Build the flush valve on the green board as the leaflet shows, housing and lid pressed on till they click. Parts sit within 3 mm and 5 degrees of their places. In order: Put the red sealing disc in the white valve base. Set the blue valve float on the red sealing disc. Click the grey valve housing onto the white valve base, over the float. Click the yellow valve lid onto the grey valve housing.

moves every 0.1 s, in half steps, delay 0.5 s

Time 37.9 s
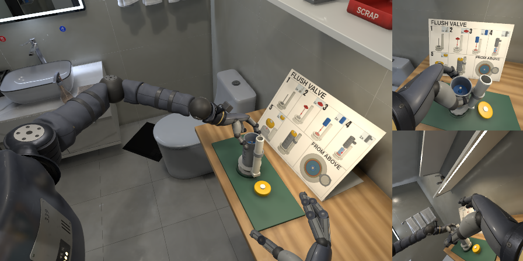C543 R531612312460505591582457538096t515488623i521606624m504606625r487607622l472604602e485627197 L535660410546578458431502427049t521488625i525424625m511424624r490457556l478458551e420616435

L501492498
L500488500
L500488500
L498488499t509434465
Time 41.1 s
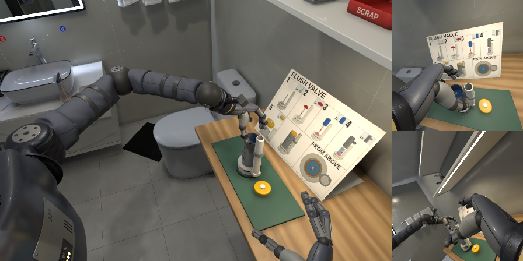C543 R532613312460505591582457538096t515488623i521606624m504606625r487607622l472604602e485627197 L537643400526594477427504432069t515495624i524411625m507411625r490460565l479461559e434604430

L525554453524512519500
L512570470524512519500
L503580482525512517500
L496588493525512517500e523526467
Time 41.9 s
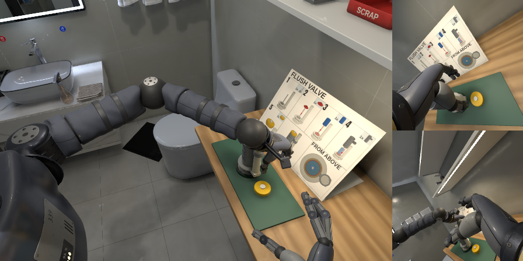C543 R532613312460505591582457538096t515488623i521606624m504606625r487607622l472604602e485628196 L549657379498599510415503447069t515495624i524411625m506412625r490460566l479461560e460603407

L495526503504502501500
L498514501
L499506502
L499502502
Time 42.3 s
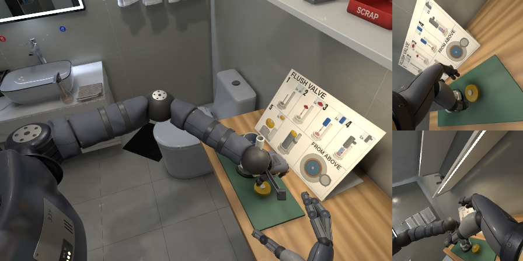C543 R532613312460505591582457538096t515488623i521606624m504606625r487607622l472604602e485627197 L547676380487596525411500454069t515495624i524411625m506412625r490460566l479461560e464609400

hold
hold
L497514503500506500500
L495528505500512500500
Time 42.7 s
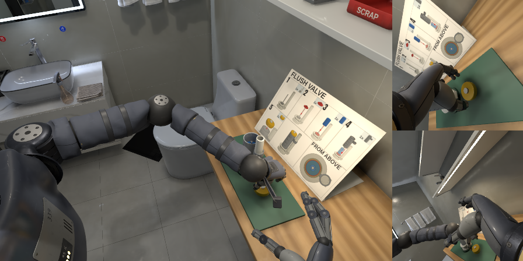C543 R532613312460505591582457538096t515488623i521606624m504606625r487607622l472604602e485627197 L546682380486595528410500456069t515495624i524411625m506412625r490460566l479461560e465613399

L494538507499512502500
L494540507500508500500
L494534507500504500500
L497520503
L499510502
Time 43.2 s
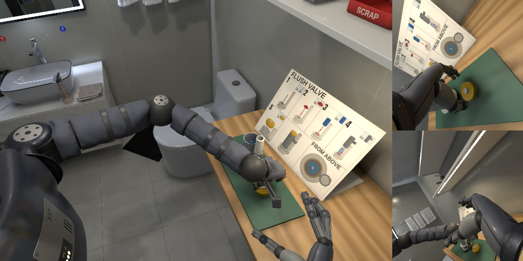C543 R532613312460505591582457538096t515488623i521606624m504606625r487607622l472604602e485627197 L545684381487595528409500458069t515495624i524411625m506412625r490460566l479461560e464614400

L499506502
hold
hold
hold
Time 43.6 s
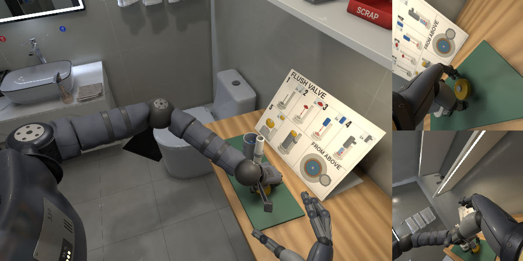C543 R532613312460505591582457538096t515488623i521606624m504606625r487607622l472604602e485627197 L544691382488595529407500463069t515495624i524411625m506412625r490460566l479461560e463618401

Lt500495500i500504500m500504500
Lt500494500i500505500m500505500
Lt500494500i500505500m500505500
Lt500495500i500505500m500505500
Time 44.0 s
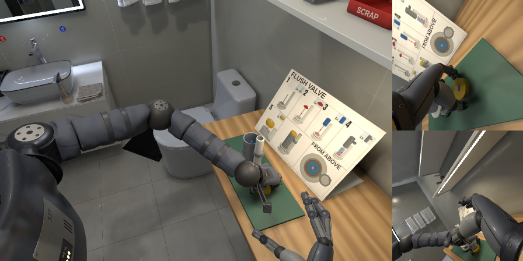C543 R532613312460505591582457538096t515488623i521606624m504606625r487607622l472604602e485627197 L544693383488595529407500463069t515495624i524411625m506412625r490460566l479461560e462619401

Lt500495500i500505500m500505500
Lt500496500i500505500m500505500
Lt500499500i500501500m500501500
Lt500491500i499503500m500503499r500500499l500499499
Lt501483498i499507499m500507498r500500497l501500497
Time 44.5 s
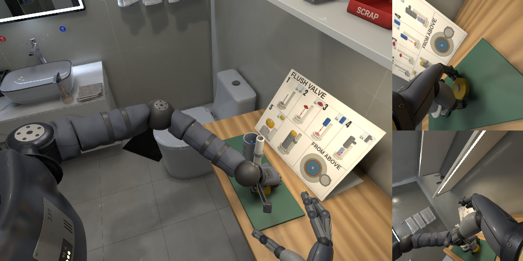C543 R532613312460505591582457538096t515488623i521606624m504606625r487607622l472604602e485627197 L544692383488595529407500463058t515490624i524416625m506417625r490460566l479461560e462619401

Lt501478497i499509499m500509498
L498498499t501480497i499510499r500500497l501500497
L495484495t501479497i499511499m500511498r500500497l501500497e504484501
L491464487r500500497
L478442473500498500500r500500497l500500498
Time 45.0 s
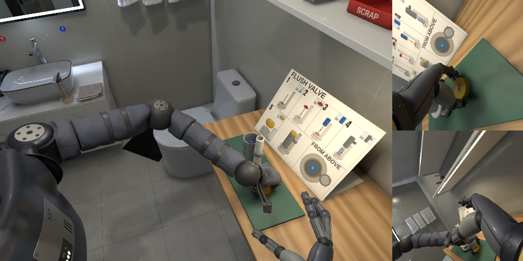C543 R532613312460505591582457538096t515488623i521606624m504606625r487607622l472604602e485627197 L544692383488595529407500463052t515487624i524419625m506420625r490460565l479461558e462619401

L464426464500496500500r500500497l500500498
L453414465500496500500
L445412475500496500500r500499498l500499498e485448527
L441414497499494502500e477448531
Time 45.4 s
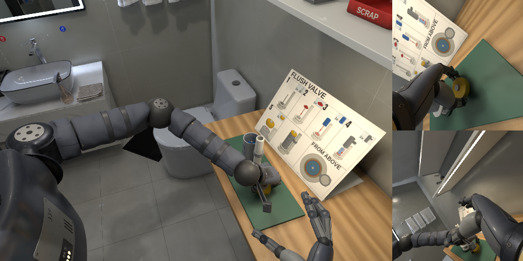C543 R532613312460505591582457538096t515488623i521606624m504606625r487607622l472604602e485627197 L544690382488595529407500463051t515486624i524420625m506420625r490460562l479461555e463617401

L443416520499494502500e467450539
L447420544499494502500r499499499l500499499
L453424562499494502500
L464430575499494502500
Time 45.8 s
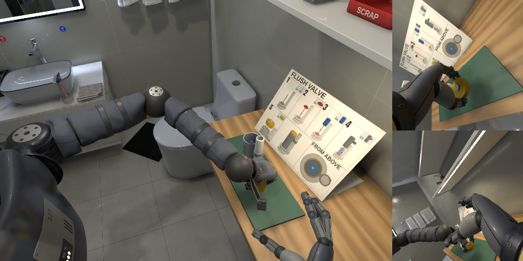C543 R532613312460505591582457538096t515488623i521606624m504606625r487607622l472604602e485627197 L534671374489595529408501461051t515486624i524420625m506421625r491460558l479461553e460606407

L474438582499492502500r500499499l500499500
L494450577500492500500
L515466570500494500500e477484515
L540482558500494500500
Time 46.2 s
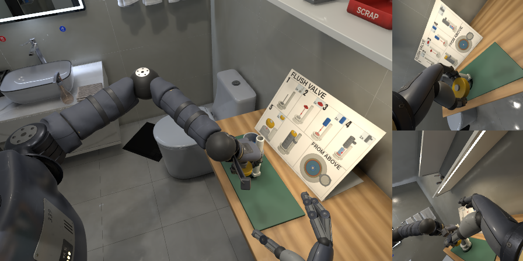C543 R532613312460505591582457538096t515488623i521606624m504606625r487607622l472604602e485627197 L523656381487595528410500457051t515486624i524420625m506421625r490459557l479459551e454599414

L559498551502494501500
L565516536502494501500
L562526525500494500500
L542526513
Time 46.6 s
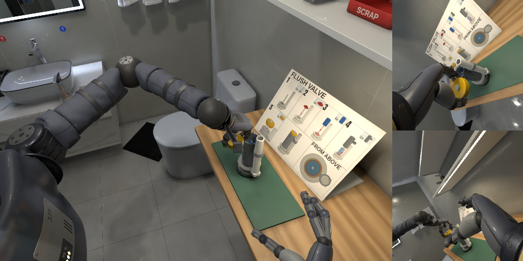C543 R532613312460505591582457538096t515488623i521606624m504606625r487607622l472604602e485627197 L521643400485595527412500452051t515486624i524420625m506421625r490458556l478458551e441593424

L522522504
L506514500
L501508498
hold
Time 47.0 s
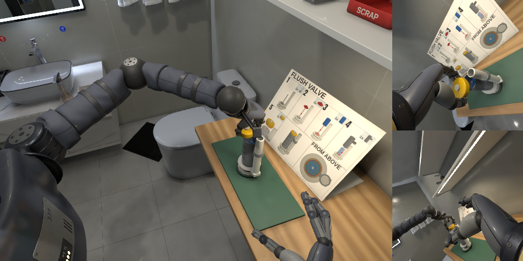C543 R532613312460505591582457538096t515488623i521606624m504606625r487607622l472604602e485627197 L534645408483595526415499448051t515486624i524420625m506421625r490458556l478458551e448595419

hold
L500500500
hold
hold
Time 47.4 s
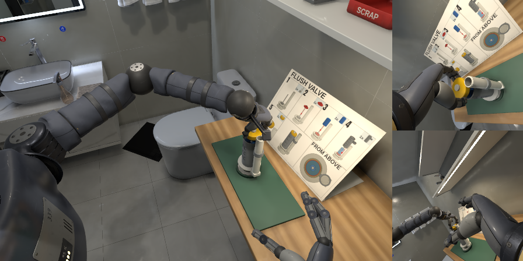C543 R532613312460505591582457538096t515488623i521606624m504606625r487607622l472604602e485627197 L536648409483595526415499448051t515486624i524420625m506421625r490458556l478458551e450597418

L496506501499500498500
L494512500497500497500
L496516501497500497500
L500516500e498500501
L500512500
L500506500
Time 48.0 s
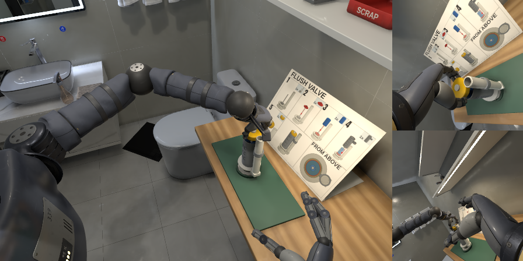C543 R532613312460505591582457538096t515488623i521606624m504606625r487607622l472604602e485627197 L537649409484595526415500448051t515486624i524420625m506421625r490458556l478458551e450597418

hold
hold
Lt502472494i499514498m499513497r500499500
L500504500t504453483i498524495m499523493r500499501l500500501
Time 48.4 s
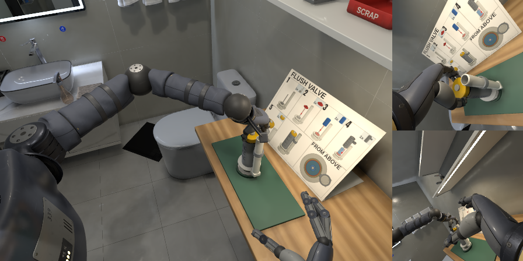C543 R532613312460505591582457538096t515488623i521606624m504606625r487607622l472604602e485627197 L536652409485596524415500448051t515487624i524420625m506421625r490458556l478458551e449598419

L500512500t508438468i497534490m499532487
L500522500r499500500
L500532500t509438466i497536489m500534486l500500499
L499540502r500500499
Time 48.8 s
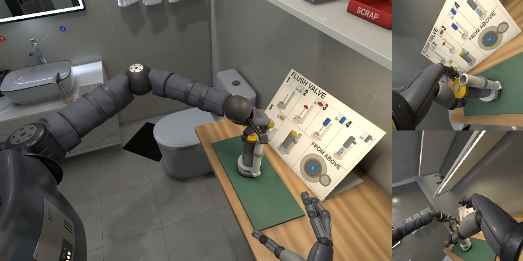C543 R532613312460505591582457538096t515488623i521606624m504606625r487607622l472604602e485627197 L536653409485596524415500448051t515486624i524420625m506421625r490458556l478458551e449598419

L499546502
L501548502
hold
L498542501
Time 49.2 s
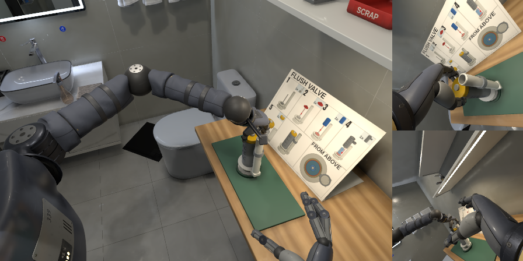C543 R532613312460505591582457538096t515488623i521606624m504606625r487607622l472604602e485627197 L536653409486596525415501448049t514485624i523420625m505421625r490457557l478458552e449598419

L498532501
L498520501
L498506501
L498494501
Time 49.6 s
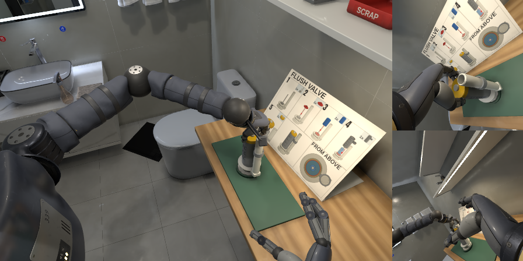C543 R531612312460505591582457538096t515488623i521606624m504606625r487607622l472604602e485627197 L536654409488596525415503447049t511486624i524422625m508422624r490457556l478458551e449599419

L498490499
L498488499
hold
L498492499
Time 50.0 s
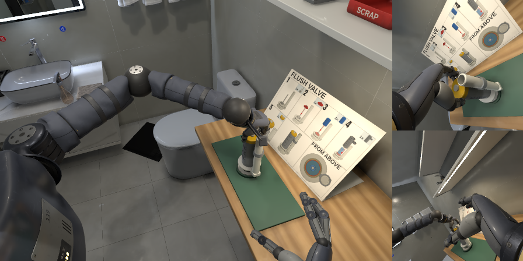C543 R532613312460505591582457538096t515488623i521606624m504606625r487607622l472604602e485627197 L536654409487596525415502447049t511486624i525423625m508422624r490457556l478458551e449599419

Lt509435466
hold
hold
hold
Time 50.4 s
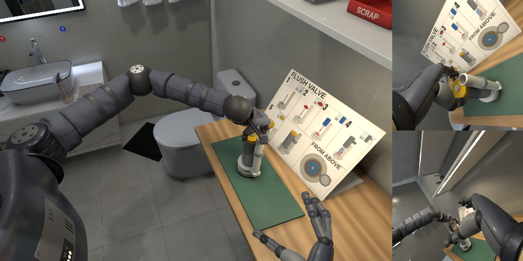C543 R533613312460505591582457538096t515488623i521606624m504606625r487607622l472604602e485627196 L536653409486596524415501448049t513487624i525423625m509423624r490457556l478458551e448599419

L498500499499504502500
L498504499499508502500
L498506499
hold
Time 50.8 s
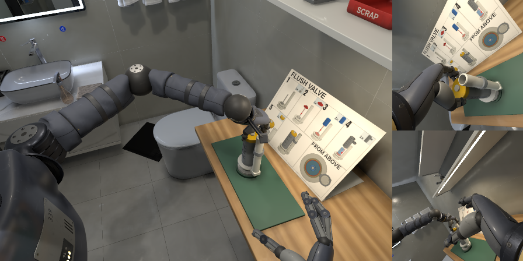C543 R532613312460505591582457538096t515488623i521606624m504606625r487607622l472604602e485627196 L536652409486596524415501448049t512487624i525423625m509423624r490457556l478458551e448598419

L499502498
hold
hold
hold
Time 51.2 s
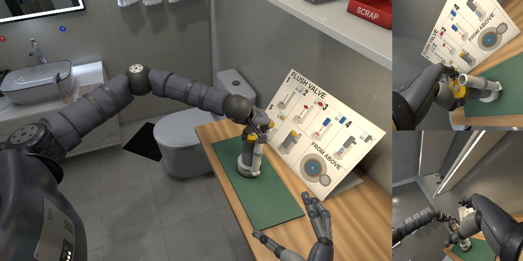C543 R532613312460505591582457538096t515488623i521606624m504606625r487607622l472604602e485627197 L536653409487596525413501450049t512487624i525423625m509423624r490457556l478458551e448599420

Lt504462490i498517496m498517495
L500496500t500499500i500501500m500501500
Lt500502500i500499500m500499500
L498492499t500502499i500497500m501498500
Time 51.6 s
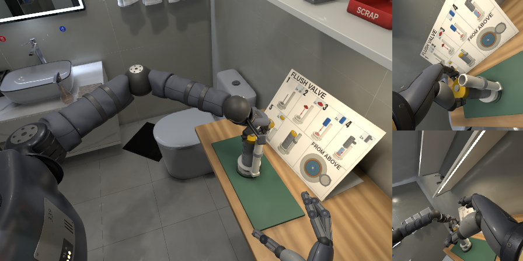C543 R532613312460505591582457538096t515488623i521606624m504606625r487607622l472604602e485627197 L536653409487596525413501451049t512487624i525423625m509423624r490457556l478458551e448599420

L499480498t500502499i500496500m501497500
L497466497496500499500t501507499i499492500m500492500r500501502l500501501e495482503
L487454493489500495500t502510500i499489500m498488500r500501504l501503503e480474513
L476448489482500489500t502505500i499493500m498492500l500501504
L463454490476500488500t502500501i499498500m498498500r500501506l501501503
L457464491471500484500t502497501r500501505l500499504
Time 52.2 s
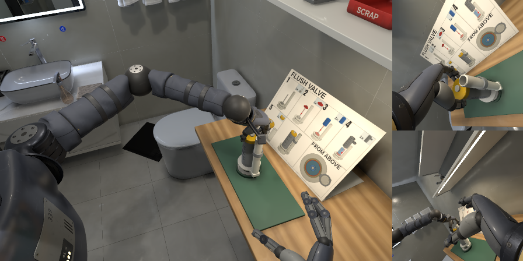C543 R532613312460505591582457538096t515488623i521606624m504606625r487607622l472604602e485627197 L536652409486596525413500450055t512491624i526421625m509420625r490457556l478458551e448598419

L455472490469500484500r500501505l501501504
L455476490469500484500r500500502l501501504
L455480490469500484500t500499500r500500501
L455482492471500484500
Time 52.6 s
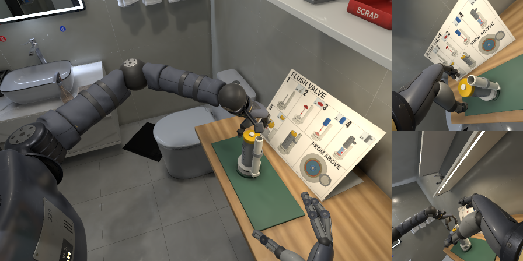C543 R532613312460505591582457538096t515488623i521606624m504606625r487607622l472604602e485627197 L533642407492598516413501451073t513498623i525411625m507410625r490458560l478460554e441594425

L455482492471500484500
L455484492469500484500
L456484493469500484500
L459484491473500485500
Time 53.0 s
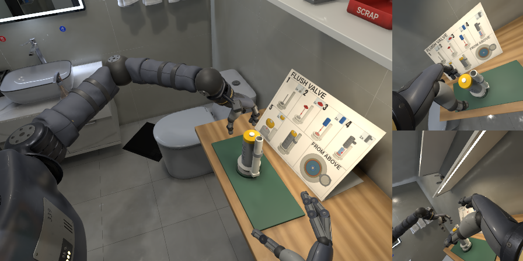C543 R532613312460505591582457538096t515488623i521606624m504606625r487607622l472604602e485627197 L523636404504600493413500451069t515496624i524411625m507411625r490460565l479461559e426597433

L469490494478502488500
L480492497486502492500
L488496497491500496500
hold
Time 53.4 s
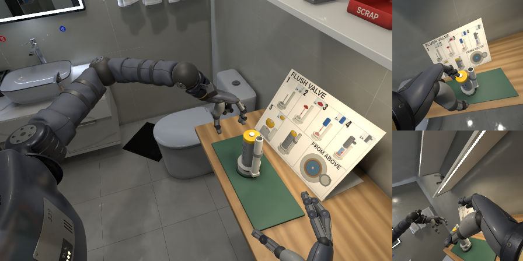C543 R532613312460505591582457538096t515488623i521606624m504606625r487607622l472604602e485627197 L515633401515595474413500450069t515495624i524411625m507411625r490460566l479461559e414600437

L498500499498500499500
hold
hold
hold
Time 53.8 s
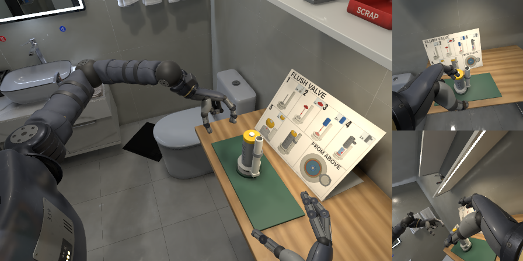C543 R532613312460505591582457538096t515488623i521606624m504606625r487607622l472604602e485627197 L508629399524587458413501451068t515495624i524411625m507411625r490460566l479461559e401602440

hold
hold
hold
hold
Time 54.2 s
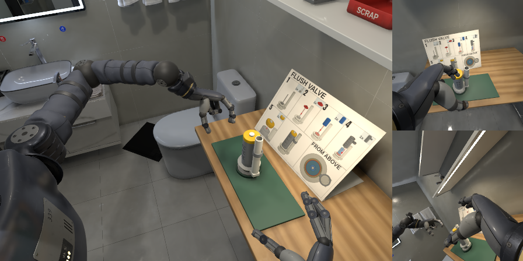C543 R532613312460505591582457538096t515488623i521606624m504606625r487607622l472604602e485627197 L508629399525587457413500451068t515495624i524411625m507411625r490460566l479461559e401603440

hold
hold
hold
hold
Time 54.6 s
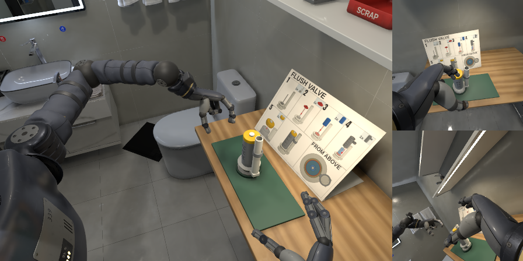C543 R532613312460505591582457538096t515488623i521606624m504606625r487607622l472604602e485627197 L508629399525587457413500451068t515495624i524411625m507411625r490460566l479461559e401603440

hold
hold
hold
hold
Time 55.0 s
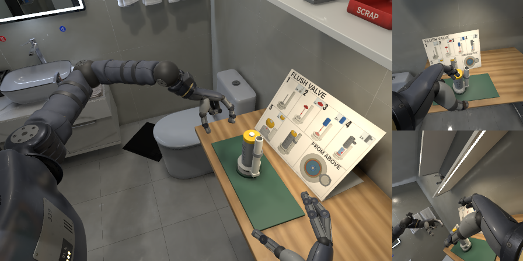C543 R532613312460505591582457538096t515488623i521606624m504606625r487607622l472604602e485627197 L508629399525587457413500451068t515495624i524411625m507411625r490460566l479461559e401603440

done
